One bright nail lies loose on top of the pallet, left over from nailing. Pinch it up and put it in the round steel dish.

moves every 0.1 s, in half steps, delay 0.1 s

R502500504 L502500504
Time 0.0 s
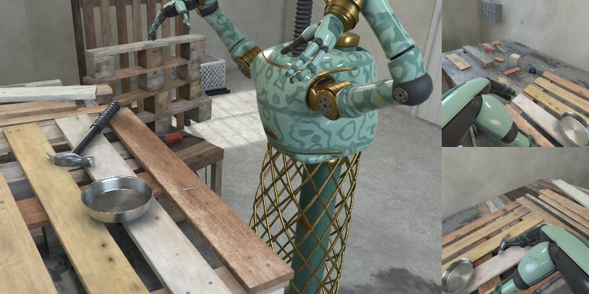C526 R472556530495562421408527527081t513490603i518589604m503590605e494551606 L534552449426566512499481598081t513510603i518411604m503411605e596564453

Lm500501500
Li498500500m500516499
Li496500500m500537488
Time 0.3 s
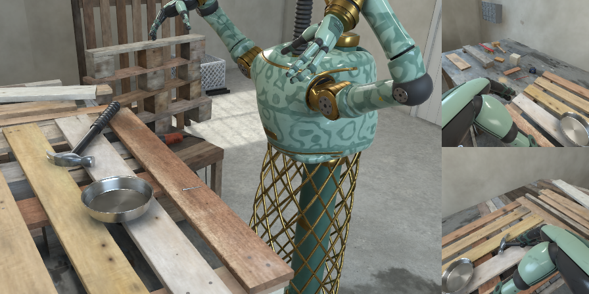C526 R472556530495562421408527527081t513490603i518589604m503590605e494551606 L534552449426566513499481598081t513510603i518411604m503411605e596564453

Li496500500m501548468
Li497500500m502537463
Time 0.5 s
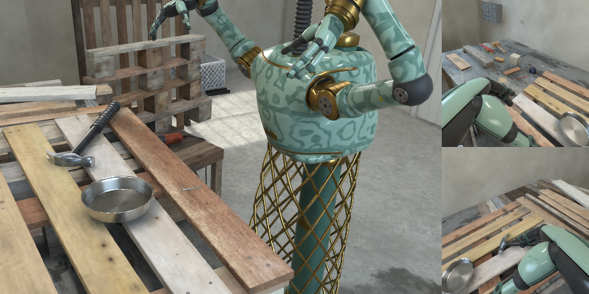C526 R472556530495562421408527527081t513490603i518589604m503590605e494551606 L534552449426566513499481598074t513510603i515411604m503436600e596564453

Lm502518471
Lm501505487
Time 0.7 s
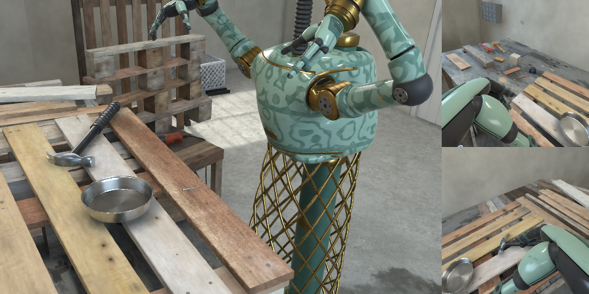C526 R472556530495562422408527527081t513490603i518589604m503590605e494551606 L534552449426566513499481598062t513510603i514411604m505461573e596564453

Lm500502494
Lt500499500m500500496
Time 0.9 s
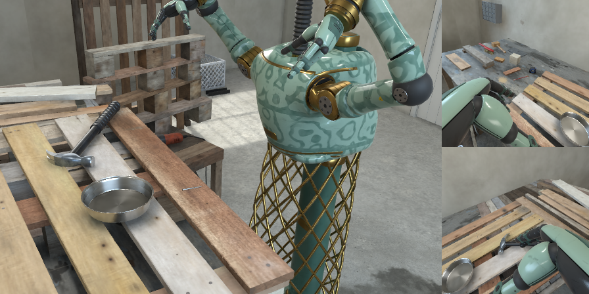C526 R472556530495562422408527527081t513490603i518589604m503590605e494551606 L534552449426566513499481598061t513510603i513411604m505463566e596564453

L493506508500500498500t500492501i499508501
L483516515498498494500t500489498i499511497
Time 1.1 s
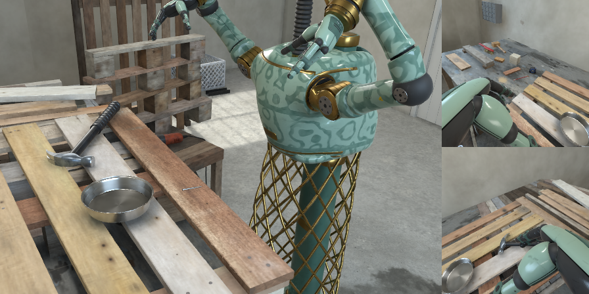C526 R472556530495562422408527527081t513490603i518589604m503590605e494551606 L534552449426566513499481598060t513510603i513411604m505464564e596564453

L471530524497496490500t500486492i500513493e476494494
L464540530497496488500t500487487i500512486e465494490
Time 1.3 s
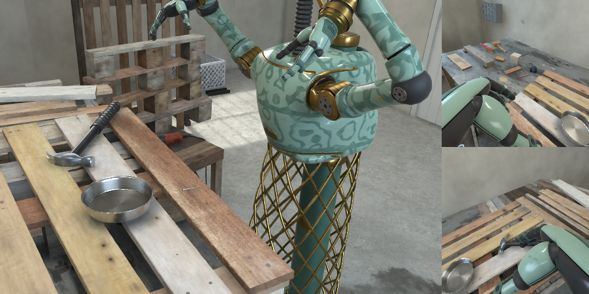C526 R472556530495562422408527527081t513490603i518589604m503590605e494551606 L531556451429570511497482598044t513499602i513423602m505463563e594563453

L456548533497496486500t500490488i501510489
L454554535497496484500t500489493i500510494
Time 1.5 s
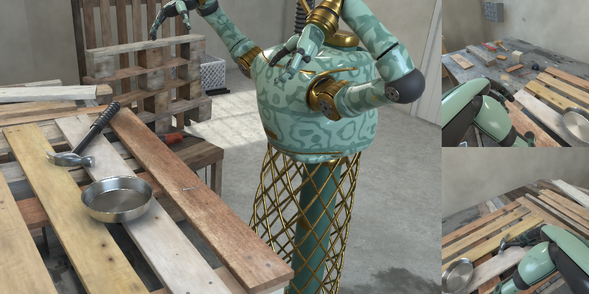C526 R472556530495562422408527527081t513490603i518589604m503590605e494551606 L527560454432572509495483598034t513493595i513429595m505463563e592562452

L454558537497496482500t500490497i501510498
L454560539497496482500t501489499i501512500
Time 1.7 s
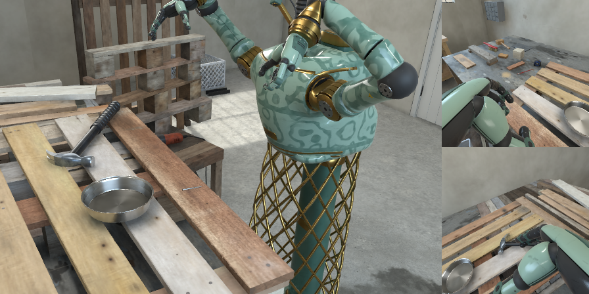C526 R472556530495562422408527527081t513490603i518589604m503590605e494551606 L522567457436577507492485599026t513488591i513434592m505463563e588560453

L452564539497496484500t501490500i501508500
R500500502 L454566535497496484500t501493500
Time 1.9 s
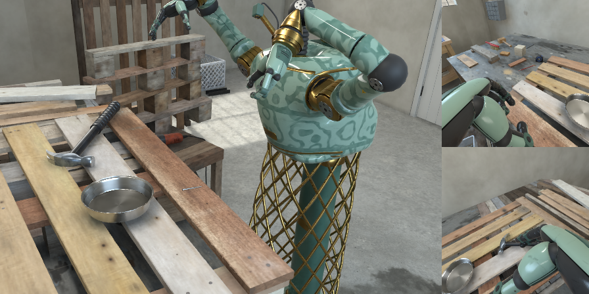C526 R472556530495562422408527527081t513490603i518589604m503590605e494551606 L517574461442581504489487599017t514482591i514442592m505463563e583557453

L456566533497496482500i501503500
L456568533497496484500t501500500i500501500
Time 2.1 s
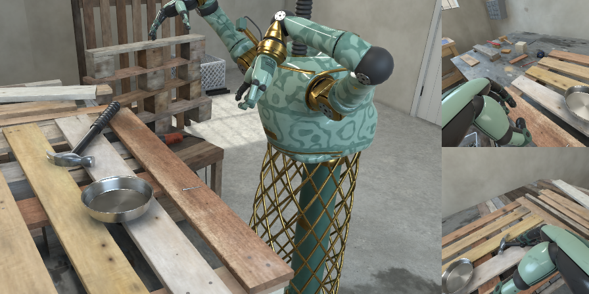C526 R472556530495562422408527527081t513490603i518589604m503590605e494551606 L512581465447585502487489598011t514477591i514444592m505463563e577554455

L458570533497496484500t500502499i501507498m500500498e432480530
L462570530497496484500t500501500i500501500m500500499e430482536
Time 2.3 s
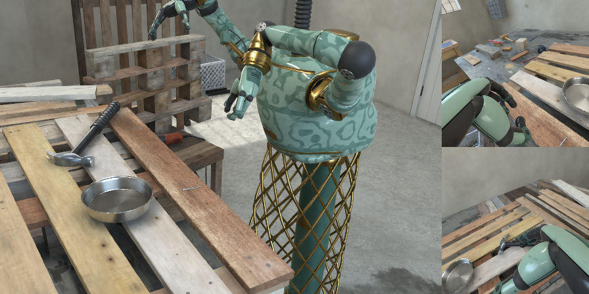C526 R472556530495562422408527527081t513490603i518589604m503590605e494551606 L505591469454589499484492598010t515477591i515446592m505463562e565551459

L464570528497496484500t500497498i501504498
L464574528497496484500t501490497i501507497m500500498
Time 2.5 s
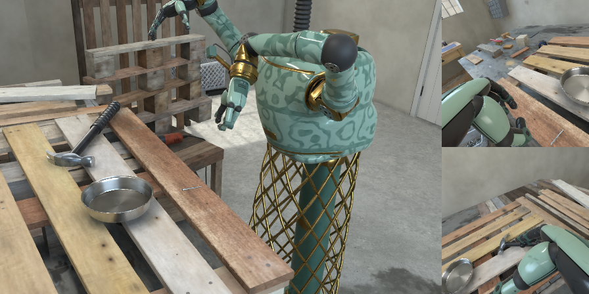C526 R472556530495562421408527527081t513490603i518589604m503590605e494551606 L502597471459591498482494598009t514477591i515448591m505463561e561550461

L468572526497496484500t500498500i500501500m500500501
L469568522497496486500i499497502
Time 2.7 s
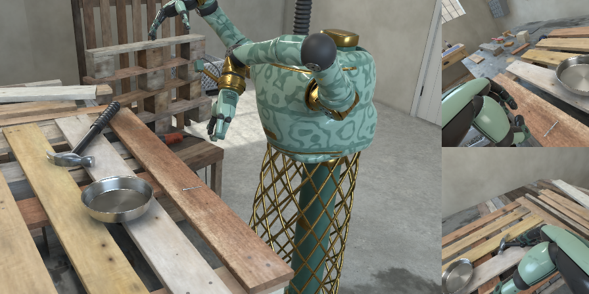C526 R472556530495562421408527527081t513490603i518589604m503590605e494551606 L498606475465593496480497598003t515472589i516451589m505463561e552551465

L473562520497496488500
L479554517497498488500
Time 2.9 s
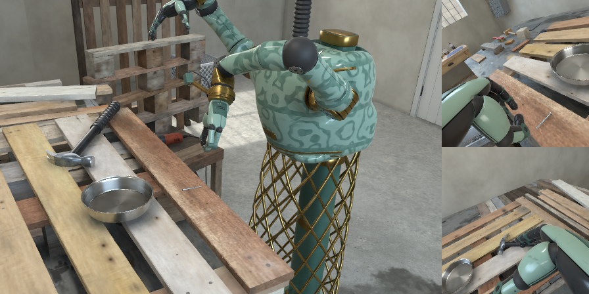C526 R471556530495562421408527527081t513490603i518589604m503590605e494551606 L494615477471596493477500597006t515474590i515448592m505463562e541555470

L487544513499498490500
L491534509500498494500
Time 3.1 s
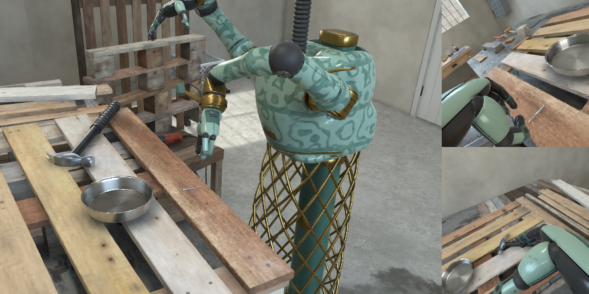C526 R471556530495562421408527527081t513490603i518589604m503590605e494551606 L492619479475597492477502597007t514475590i515447592m505463562e538557472

L494520504
L500508500500500500500
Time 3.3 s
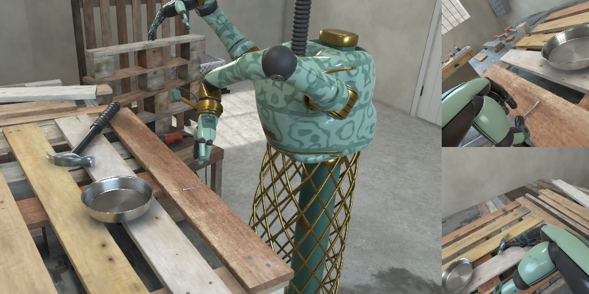C526 R471556530495562421408527527081t513490603i518589604m503590605e494551606 L491623480477597492476503597007t514475590i515447592m505463562e535559474

hold
L504500500
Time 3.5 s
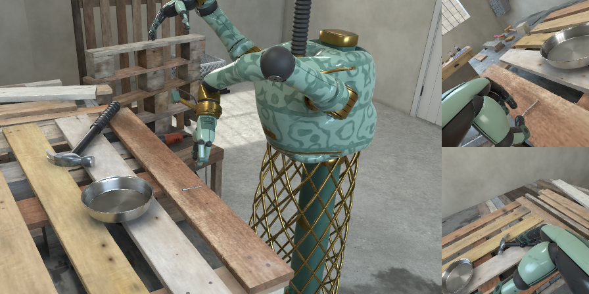C526 R472556530495562421408527527081t513490603i518589604m503590605e494551606 L491623480477597492476502597007t514475590i515447592m505463562e534560474

R504500500
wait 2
L506500498
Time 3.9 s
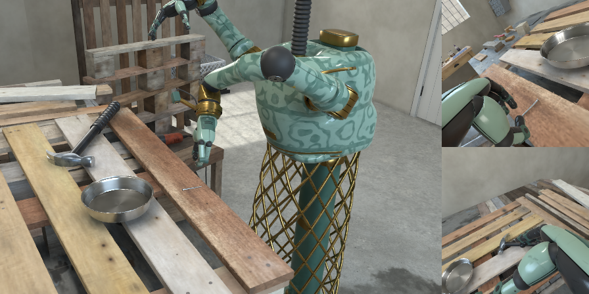C526 R472556530495562421408527527081t513490603i518589604m503590605e494551606 L491623480477597492476502597007t514475590i515447592m505463562e534560474

hold
hold
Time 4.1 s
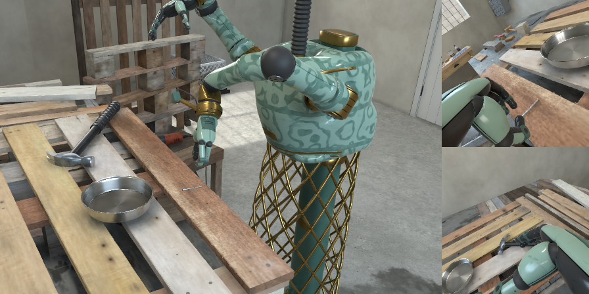C526 R472556530495562421408527527081t513490603i518589604m503590605e494551606 L491623480477597492476502597007t514475590i515447592m505463562e534560474

hold
L502506492502496494500
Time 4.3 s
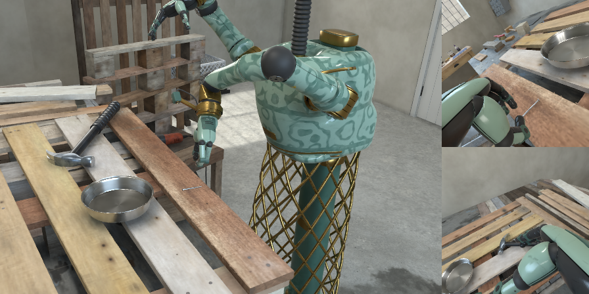C526 R472556530495562421408527527081t513490603i518589604m503590605e494551606 L491623479477597492476502597007t514475590i515447592m505463562e534560474

L499514484505490488500
L499524478509486483500
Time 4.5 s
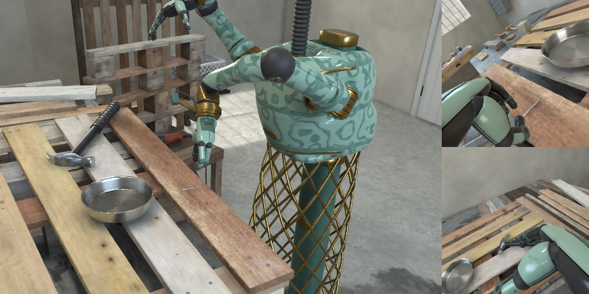C526 R472556530495562421408527527081t513490603i518589604m503590605e494551606 L491624478480598492474502596007t514475590i515447592m505463562e534560474

L498530474509484481500
L499530476509484481500
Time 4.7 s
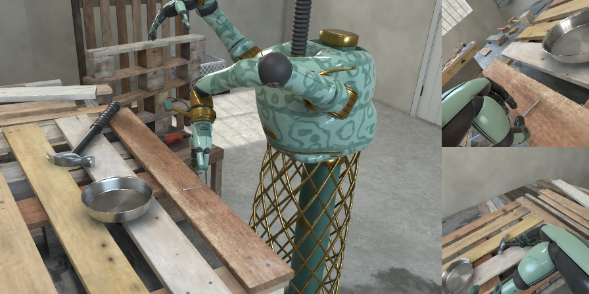C526 R472556530495562421408527527081t513490603i518589604m503590605e494551606 L491627476488599495468501595007t514475590i515447592m505463562e533563473

L499530480507486484500
L499530488505490490500
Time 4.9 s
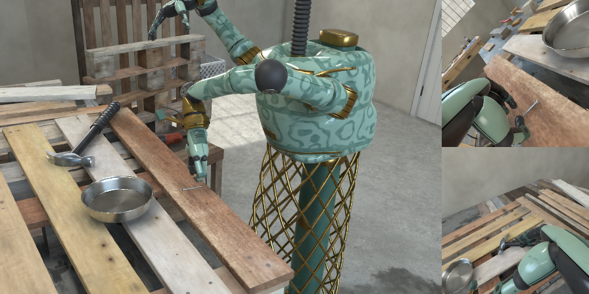C526 R471556530495562421408527527081t513490603i518589604m503590605e494551606 L490630473495600498463500593007t514475590i515447592m505463562e531566473

L502528492504492494500
L504522496
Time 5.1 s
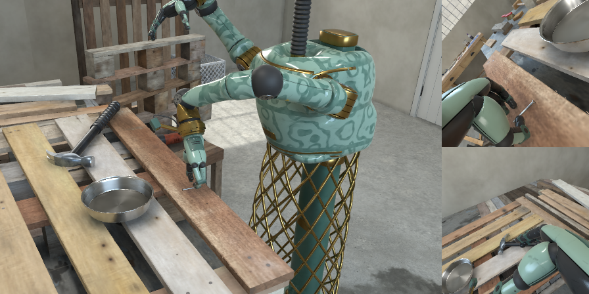C526 R472556530495562421408527527081t513490603i518589604m503590605e494551606 L490634472499600500459500591007t514475590i515447592m505463562e529570474

L504516498
L504508500500500500500
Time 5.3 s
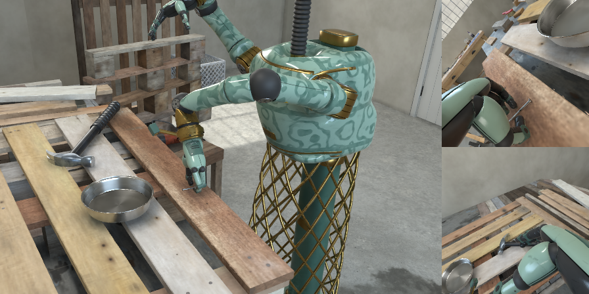C526 R472556530495562421408527527081t513490603i518589604m503590605e494551606 L490636472500600500458500591007t514475590i515447591m505463562e528572474

hold
Li500499501
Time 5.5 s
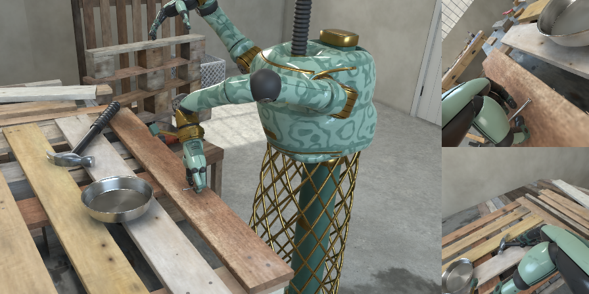C526 R472556531495562421408527527081t513490603i518589604m503590605e494551606 L490636472500600500458500591007t515475590i515447591m505463562e528572474

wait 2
L502502500t500501501i499498501
Lt500497500i500503501
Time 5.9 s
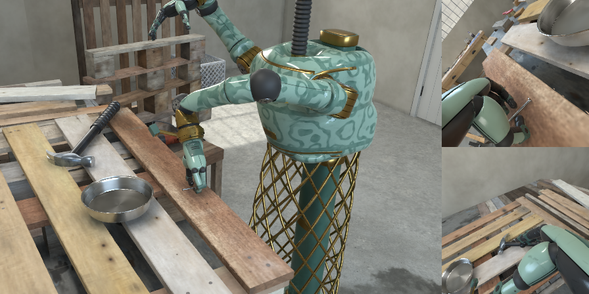C526 R472556530495562421408527527081t513490603i518589604m503590605e494551606 L490636472500600500458500591007t515475590i515447591m505463562e528572474

Lt500496501i500504501
Lt500496500
Lt500497500i500504500
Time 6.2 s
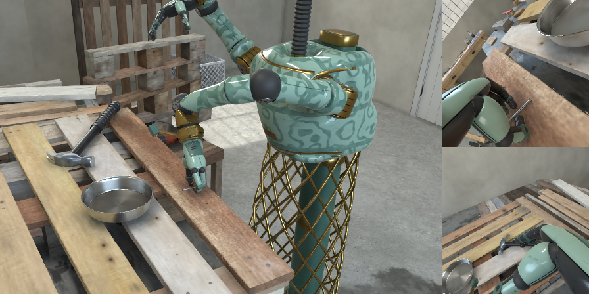C526 R472556530495562421408527527081t513490603i518589604m503590605e494551606 L490636472500600500458500591004t515473590i515448591m505463562e528572474

Lt500498500i500504501
L504504500t500498500i500504501
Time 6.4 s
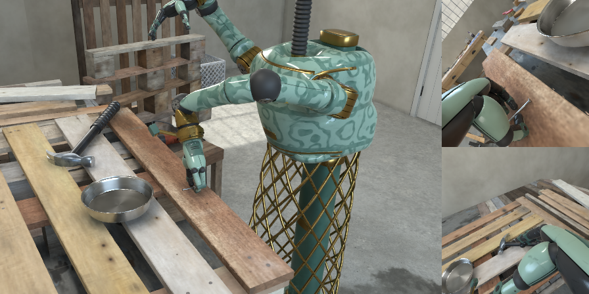C526 R472556530495562421408527527081t513490603i518589604m503590605e494551606 L490636472500600500458500591001t515471590i515451591m505463562e528572474

Lt500497500i500504501
Lt500497500i500504500
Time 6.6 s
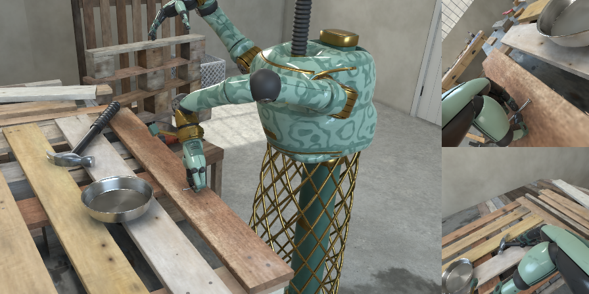C526 R472556530495562421408527527081t513490603i518589604m503590605e494551606 L490636472500600500458500591000t515470590i515453591m505463562e528572474

Lt500496500i500504500
L502502502t500496500
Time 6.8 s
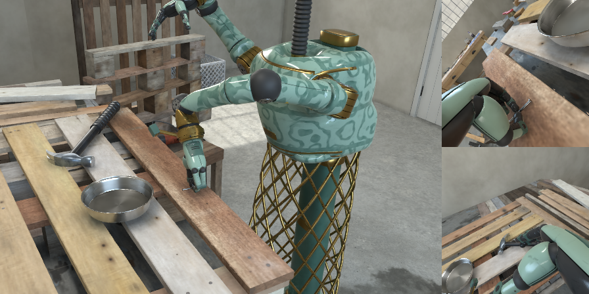C526 R472556530495562421408527527081t513490603i518589604m503590605e494551606 L490636472500600500458500591000t515468590i516455591m505463562e528572474

Lt500501500i500500501
L502504500t501499498i501502498m500500499
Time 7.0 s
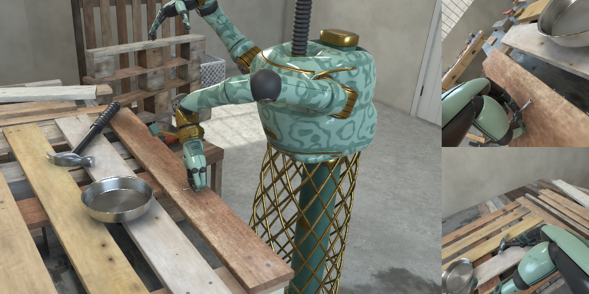C526 R472556530495562421408527527081t513490603i518589604m503590605e494551606 L490636472500600500458500591000t514467591i516456592m505463562e528572474

Lt501498498i501503498m500500497
Lt501496498i501504498
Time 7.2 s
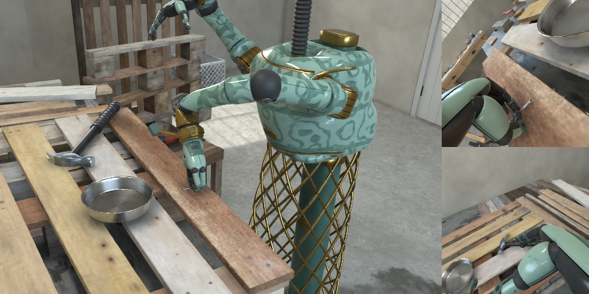C526 R472556530495562421408527527081t513490603i518589604m503590605e494551606 L490636472500600500458500591000t515468590i516456591m505463562e528572474

Lt500497499m500500497
Lm500500497
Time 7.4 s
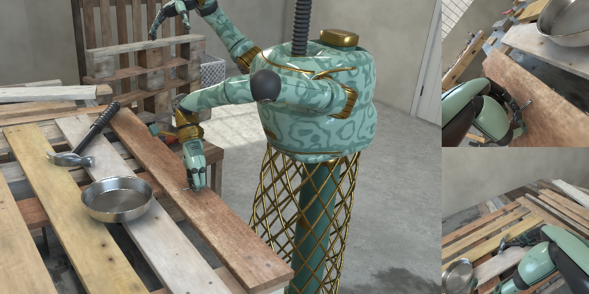C526 R472556531495562421408527527081t513490603i518589604m503590605e494551606 L490636472500600500458500591000t515467590i516456591m505463560e528572474

hold
L504500500i500503499m500500497
L504494500
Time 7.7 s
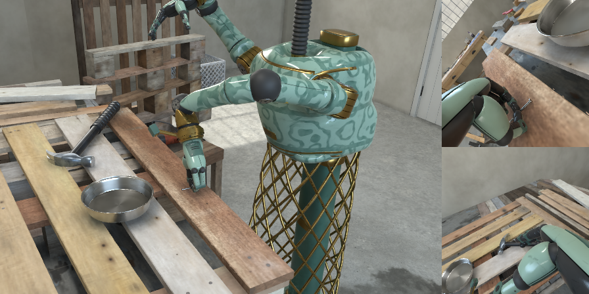C526 R472556530495562421408527527081t513490603i518589604m503590605e494551606 L490636472500600500458500591000t515467590i517456591m505463558e528572474

L502488500
L504480500m500500498
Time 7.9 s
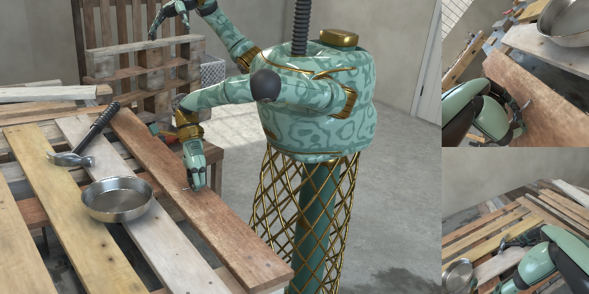C526 R471556530495562421408527527081t513490603i518589604m503590605e494551606 L490636472500600500458500591000t515467590i516456591m505463556e528572474

L506476500500502500500
L504476500500506502500
